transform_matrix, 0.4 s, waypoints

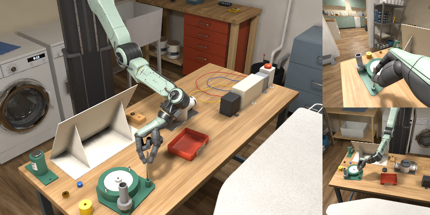R 743 -90 992, 46 -28 -84, -49 -87 2, 0, tips 20 46 148, 23 67 150, 8 54 75, -13 52 68. Base. Camera 1599 -528 1819, -73 43 -53, 51 86 -1
matrix: 0.739 -0.493 0.459 0.743 -0.408 -0.870 -0.277 -0.090 0.536 0.018 -0.844 0.992; gripper: 0.000; thumb: 0.020 0.046 0.148; index: 0.023 0.067 0.150; middle: 0.008 0.054 0.075; ring: -0.013 0.052 0.068
base: 0.000 0.000 0.000

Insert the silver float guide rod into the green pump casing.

matrix: 0.738 -0.493 0.461 0.743 -0.408 -0.870 -0.276 -0.090 0.537 0.015 -0.843 0.986; gripper: 0.001; thumb: 0.022 0.061 0.143; index: 0.025 0.052 0.144; middle: 0.008 0.054 0.076; ring: -0.013 0.051 0.068
